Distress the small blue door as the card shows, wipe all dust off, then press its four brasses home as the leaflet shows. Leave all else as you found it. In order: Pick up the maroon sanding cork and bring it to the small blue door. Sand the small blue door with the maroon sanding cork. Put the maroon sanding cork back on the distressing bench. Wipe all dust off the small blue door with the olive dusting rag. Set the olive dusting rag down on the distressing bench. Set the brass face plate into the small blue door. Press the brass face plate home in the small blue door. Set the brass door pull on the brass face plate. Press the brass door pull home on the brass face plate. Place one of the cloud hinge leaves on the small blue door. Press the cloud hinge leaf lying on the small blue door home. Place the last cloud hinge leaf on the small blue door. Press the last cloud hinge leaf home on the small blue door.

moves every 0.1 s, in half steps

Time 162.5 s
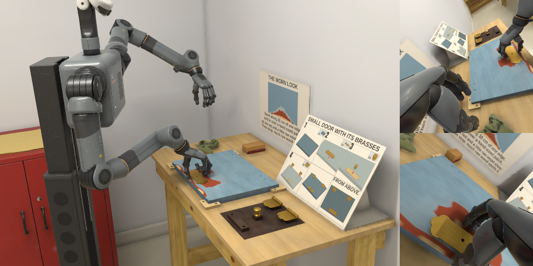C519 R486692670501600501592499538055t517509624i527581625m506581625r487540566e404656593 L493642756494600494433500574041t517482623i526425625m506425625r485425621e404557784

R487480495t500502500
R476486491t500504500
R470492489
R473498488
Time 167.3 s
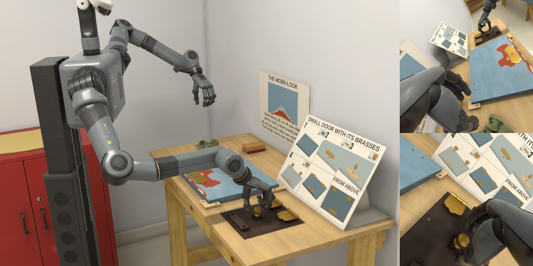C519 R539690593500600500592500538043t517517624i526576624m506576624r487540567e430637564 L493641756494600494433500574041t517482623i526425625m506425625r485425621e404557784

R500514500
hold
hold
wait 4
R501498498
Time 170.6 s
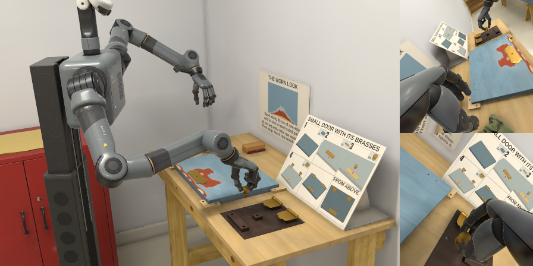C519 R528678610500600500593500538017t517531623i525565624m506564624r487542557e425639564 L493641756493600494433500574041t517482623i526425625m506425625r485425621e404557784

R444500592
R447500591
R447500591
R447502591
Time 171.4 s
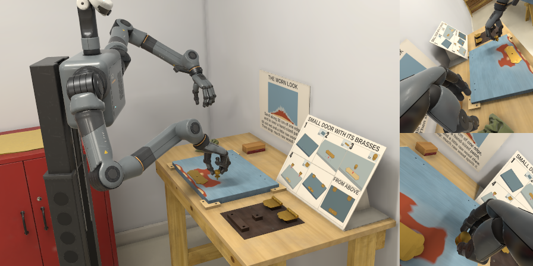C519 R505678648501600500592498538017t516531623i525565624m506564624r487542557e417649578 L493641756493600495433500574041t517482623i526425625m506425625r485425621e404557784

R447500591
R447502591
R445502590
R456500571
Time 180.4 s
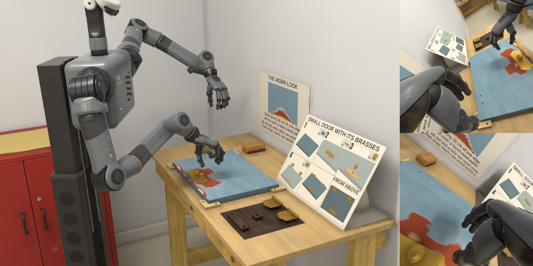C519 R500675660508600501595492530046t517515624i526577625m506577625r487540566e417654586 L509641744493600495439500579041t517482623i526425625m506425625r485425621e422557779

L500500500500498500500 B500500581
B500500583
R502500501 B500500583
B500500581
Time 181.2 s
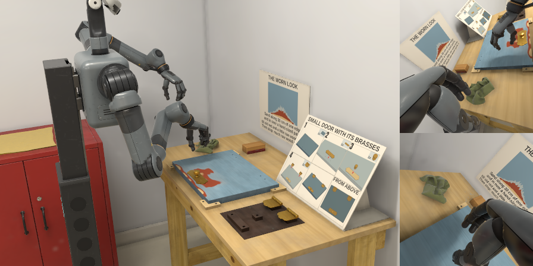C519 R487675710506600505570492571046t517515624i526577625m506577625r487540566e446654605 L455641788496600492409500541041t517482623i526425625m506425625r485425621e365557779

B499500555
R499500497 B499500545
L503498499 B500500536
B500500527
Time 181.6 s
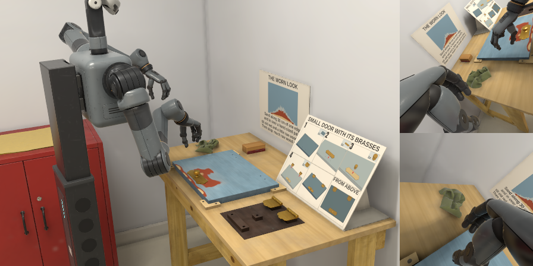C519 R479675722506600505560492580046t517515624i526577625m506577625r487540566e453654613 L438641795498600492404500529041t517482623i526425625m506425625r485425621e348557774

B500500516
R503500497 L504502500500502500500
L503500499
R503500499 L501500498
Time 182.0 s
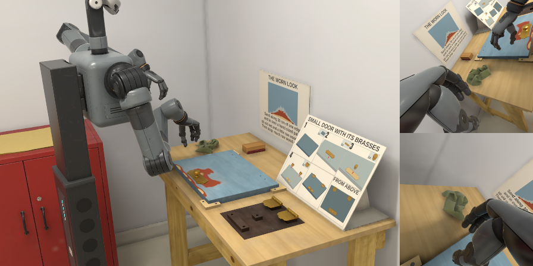C519 R478675723506600505558492581046t517515624i526577625m506577625r487540566e455654614 L436641796498600492404500528041t517482623i526425625m506425625r485425621e345557773

hold
hold
hold
Ri500501500
Rt499497500i500505501m500495497
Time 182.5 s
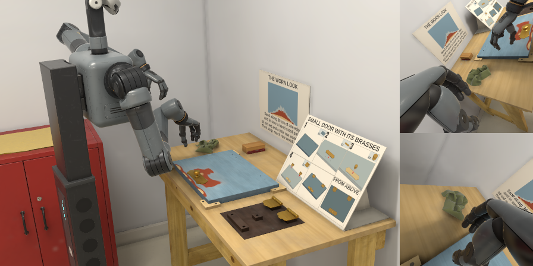C519 R478675723505600505559492581046t517515624i526577625m506577625r487540566e454654614 L436641796498600492404500528041t517482623i526425625m506425625r485425621e345557773

Rt499488500i501515501m500479486
Rt499478500i502522500m500472471
Rt500476498i502522498m500474459
Rm500487466
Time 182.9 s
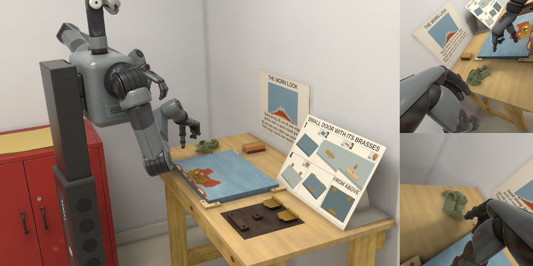C519 R478675723505600505559492581066t516492623i529602625m506545587r487540566e454654614 L436641796498600492404500528041t517482623i526425625m506425625r485425621e345557773

Rm500495484
Rm500499494
Rm500500497
R506500489500498500500t500502501i500497501
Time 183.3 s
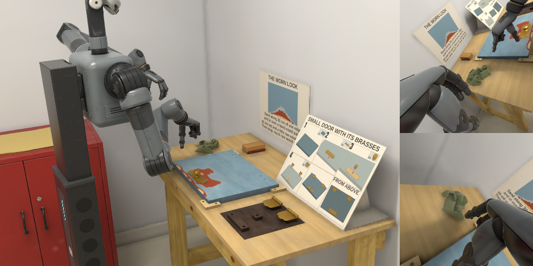C519 R478675723505600505558492581069t517488622i529603624m506544576r487540566e454654614 L436641796498600492404500528041t517482623i526425625m506425625r485425621e345557773

R533502452499490497500t500508502i499492501
R558504413498482495500t500512501i499489500
R570504394498478495500t500506501i500496500
R573504391498478495500t500511502i499493501m500500498r500500499
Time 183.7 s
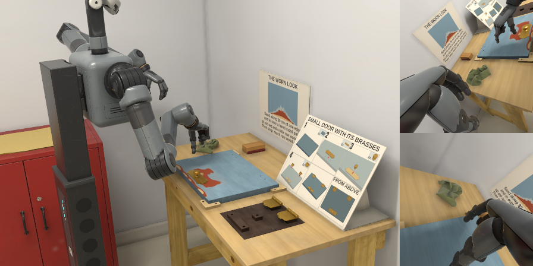C519 R491676705508600505547492588054t517498625i528594625m506544575r487540566e459650598 L436641796498600492404500528041t517482623i526425625m506425625r485425621e345557773

R572504394498478495500t500496500i500499500m500500499r500500501
R569504396498478495500t500499498m500500501
R570504394498478495500i500501499m500500501r500500501
R572504394498478495500t500502499
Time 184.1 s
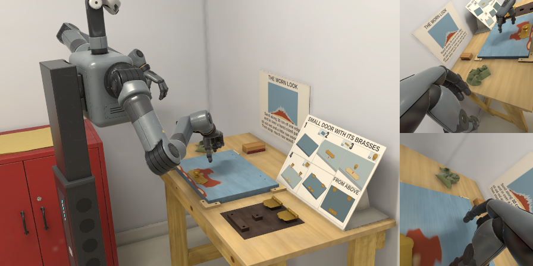C519 R504677685511599505533491594053t517498624i528591625m506544575r487540567e464635575 L436642796498600492404500528041t517482623i526425625m506425625r485425621e345557773

R572502394496478494500t500504501i500497500r500500499
R572504394496478494500t501519501i499481500m500500498r500500497
R570504394498478495500t500501500i500500499m500501500r500500499
R569504396498480495500t500509500i500494500m500500499r500500499
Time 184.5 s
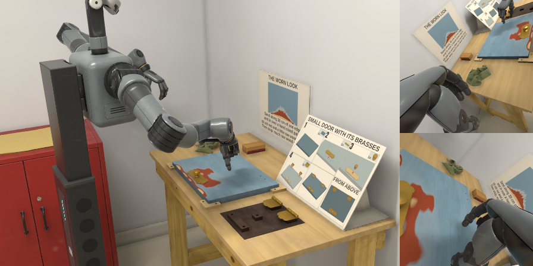C519 R522678660515599506514492599040t517507624i527583625m506544574r487540565e470610560 L436641796498600492404500528041t517482623i526425625m506425625r485425621e345557773

R572504394496480494500t499492499i501511500m500500501r500500502e530380482
R574504393495480496500e517426494
R572504394497478497500t500493499r500500501e501472496
R568504393497478497500e493508497
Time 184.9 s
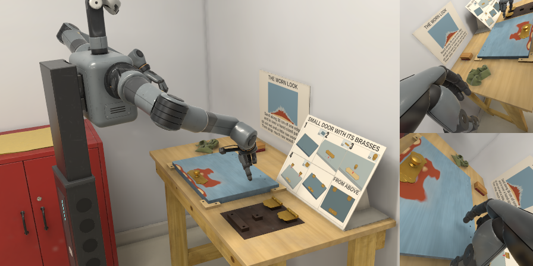C519 R538679638519598506499494600049t517502624i528591626m506544575r487540567e473593557 L436641796498600492404500528041t517482623i526425625m506425625r485425621e345557773

R567504395498478495500e490524498
R565506394497476497500
R567506395495476496500
R570508394495478496500
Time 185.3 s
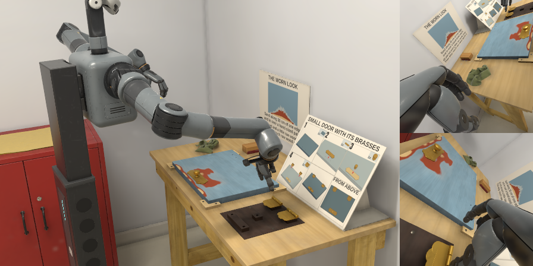C519 R551679618521597508484496599050t517501623i528591625m506544575r487540567e473600558 L436641796498600492404500528041t517482623i526425625m506425625r485425621e345557773

R570512394497482497500
R566518399497486497500
R558526408496492499500
R552530419
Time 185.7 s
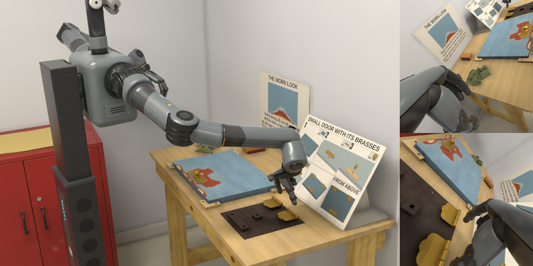C519 R566682596523597510474497596050t517501623i528591625m506544575r487540567e481608567 L436641796498600492404500528041t517482623i526425625m506425625r485425621e345557773

R537526441
R516514474
hold
hold
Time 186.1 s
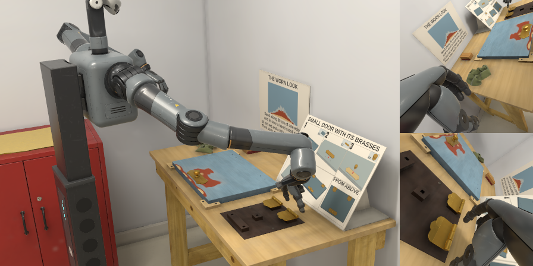C519 R571686589523597509473497596050t517501623i528591625m506544575r487540567e488611575 L436642796498600492404500528041t517482623i526425625m506425625r485425621e345557773

hold
hold
hold
R502502501
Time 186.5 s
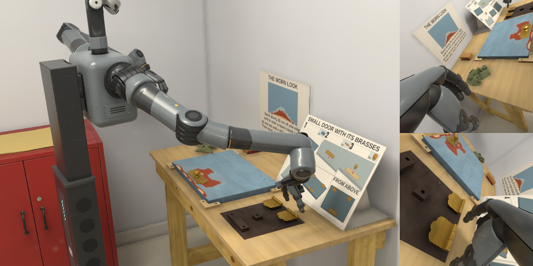C519 R571686589523597508474498596050t517501623i528591625m506544575r487540567e488611575 L436641796498600492404500528041t517482623i526425625m506425625r485425621e345557773

R500502500
hold
hold
hold
R496522509500498500500
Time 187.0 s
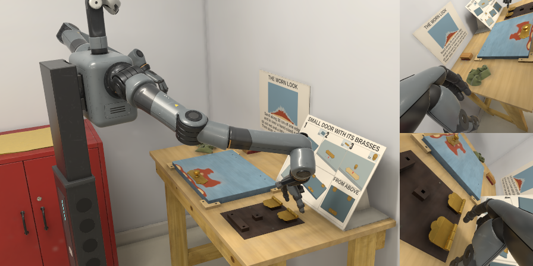C519 R571686589523597508474498596050t517501623i528591625m506544575r487540567e488611575 L436641796498600492404500528041t517482623i526425625m506425625r485425621e345557773

R492542516
R493544514
R498534506
R499520502
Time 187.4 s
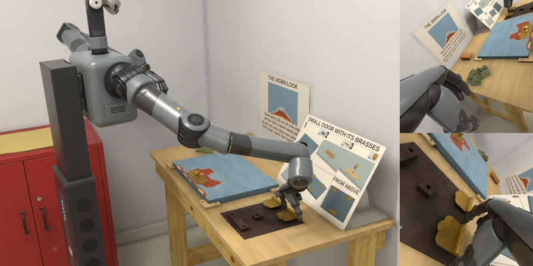C519 R570695591523597509473498596050t517501623i528591625m506544575r487540567e489614578 L436641796498600492404500528041t517482623i526425625m506425625r485425621e345557773

hold
hold
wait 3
R500498500
hold
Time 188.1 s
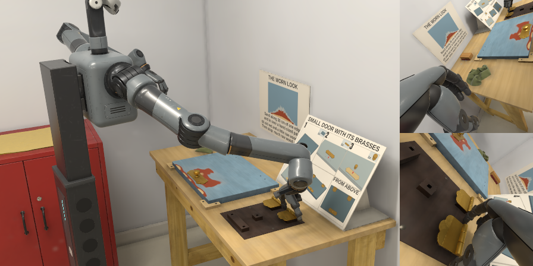C519 R570695591523597509473498596050t517501623i528591625m506544575r487540567e489615579 L436641796498600492404500528041t517482623i526425625m506425625r485425621e345557773

hold
hold
Rt500506500i500497499
Rt500512500i499491499
Rt500512500i499490500
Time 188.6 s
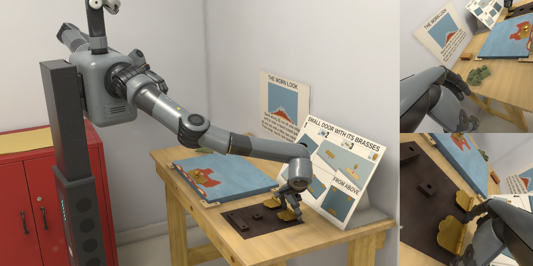C519 R570695591523597509473498596043t517507623i527587625m506544575r487540567e489615579 L436641796498600492404500528041t517482623i526425625m506425625r485425621e345557773

Rt500511500i499487500
Rt500503500i499495500
Rt501513499i499486498m500500497r500500497
Rt502524497i498477496
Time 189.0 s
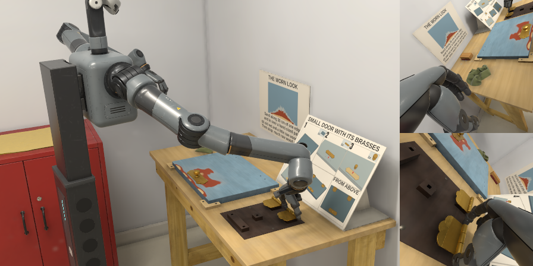C519 R569695591523597509473498596035t516511624i527582625m506544573r487540565e489615579 L436641796498600492404500528041t517482623i526425625m506425625r485425621e345557773

Rt502526496i498475495m500500497r500500497
Rt503528495i498474495m500500497r500500497
Rm500500497r500500497
Rt505527495i498473494m500500497r500500497
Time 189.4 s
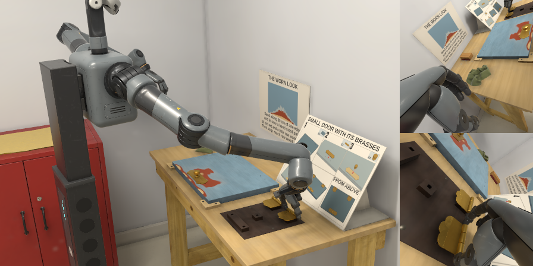C519 R569695591523597509473498596034t514512623i527581625m506544570r487540562e489615579 L436641796498600492404500528041t517482623i526425625m506425625r485425621e345557773

Rm500500497r500500497
hold
R500492500m500500497r500501497
R500480500e497486484
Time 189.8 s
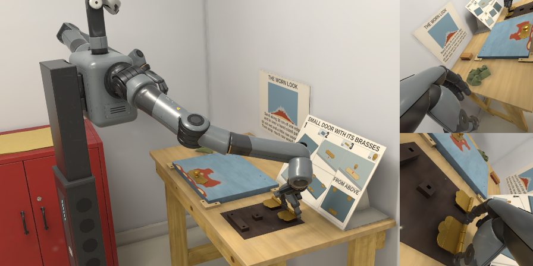C519 R569694591523597509473498596034t515512623i527582625m506544566r487541558e489615578 L436641796498600492404500528041t517482623i526425625m506425625r485425621e345557773

R501462509t505527495m500500497
R501444526m500501498r500501499
R498448557
R495472588
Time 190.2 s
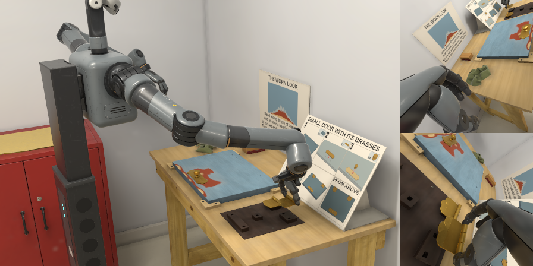C519 R569684600523597508473498596035t515512623i527581625m506545564r487542557e486610572 L436641796498600492404500528041t517482623i526425625m506425625r485425621e345557773

R494494607501500503500
R496502614
R498500614e510508514
R495500611e513506518
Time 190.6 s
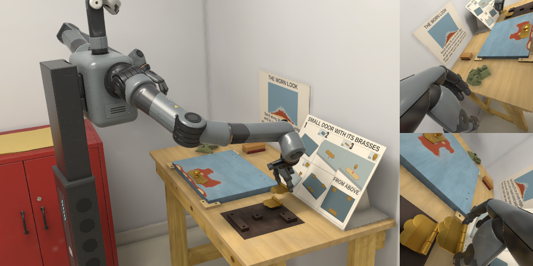C519 R568685621522597508473498596035t515512623i527581625m506545564r487542557e486612573 L436642796497600492404500528041t517482623i526425625m506425625r485425621e345557773

R495498611
R494500613
R495500611
R495500611
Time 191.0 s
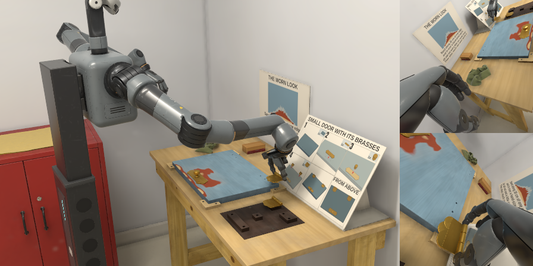C519 R566685648521597508473498596035t515512623i527581625m506545564r487542557e490615580 L436641796498600492404500528041t517482623i526425625m506425625r485425621e345557773

R495500611500500500500
R494498613
R495498588
R496498544
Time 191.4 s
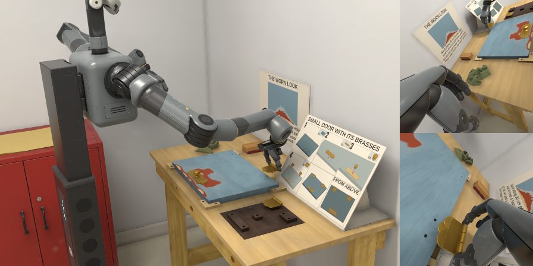C519 R565685668521597508473498596035t515512623i527582625m506545564r487542557e494619591 L436642796497600492404500528041t517482623i526425625m506425625r485425621e345557773

hold
Rt506527495r500501500
hold
hold
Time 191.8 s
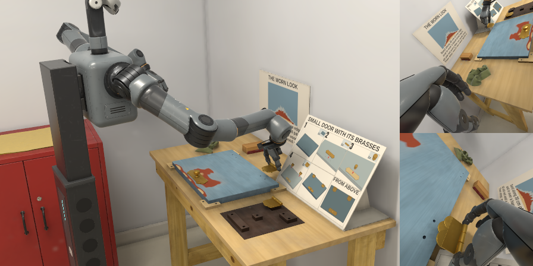C519 R565685668522597508473498596035t517512624i527582625m506545564r486543557e494619591 L436641796498600492404500528041t517482623i526425625m506425625r485425621e345557773

R482508491500502504500e495496485
R466518483499504508500e487496472
R467524481
R479524488499502504500
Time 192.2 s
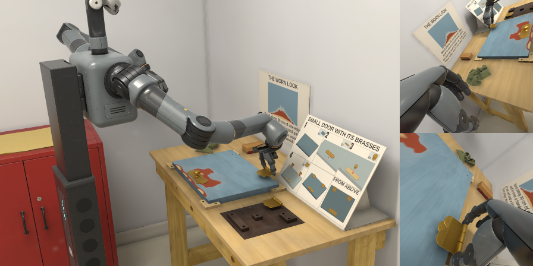C519 R559688665518598507475498597035t517512624i527582625m506545564r486543557e492619587 L436641796498600492404500528041t517482623i526425625m506425625r485425621e345557773

R490520492
R494516498
R496512500
R496512499
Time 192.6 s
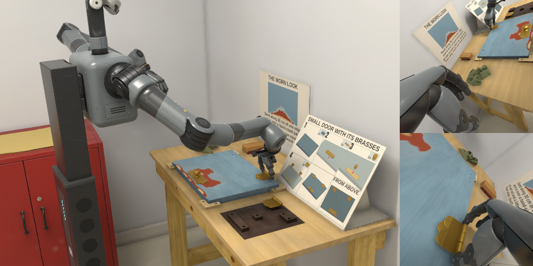C519 R558692665517598507475498597035t517512624i527581625m506545564r486543557e491620587 L436642796498600492404500528041t517482623i526425625m506425625r485425621e345557773

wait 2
R498506499
hold
Rt503521497i498479497
Rt501507500i499493500
Rt500499500i500501500
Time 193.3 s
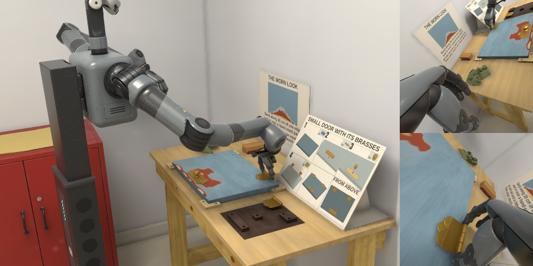C519 R558692665517598507475497597036t517511624i527582625m506545564r486543557e491620587 L436641796498600492404500528041t517482623i526425625m506425625r485425621e345557773

Rt500499500i500501500
Rt500499500i500502500
Rt500498500i500503500
Rt501495500i501505500m500500502r500499501
R498506499i501505500m500499505r500499505
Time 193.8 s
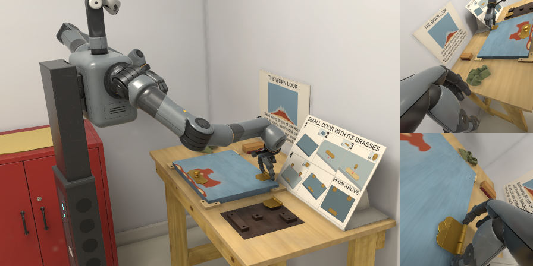C519 R558692664517598507475497597042t517507624i527584625m506545565r486543557e491620587 L436641796498600492404500528041t517482623i526425625m506425625r485425621e345557773

Ri501506500m500498507
Rm500499507r500499505
R498504499m500500506r500499505
R498492499t500501500i500501500m500501504r500498505
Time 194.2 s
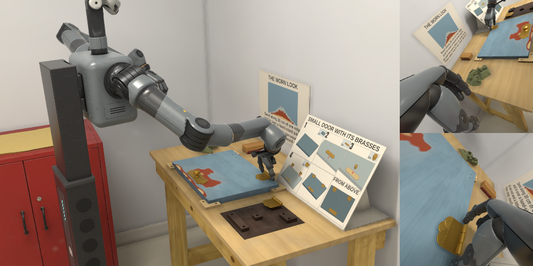C519 R558692664517598507475498597045t517505624i527589625m506543573r487541564e491620587 L436641796498600492404500528041t517482623i526425625m506425625r485425621e345557773

R498480499500500500500t500505500i499493500r500499503
R496476499t500514500i498483500m500500498r500500499
R493482497t501523498i498476497m500500497r500500497
R493490497t500496500i501505500m500500501r500500501
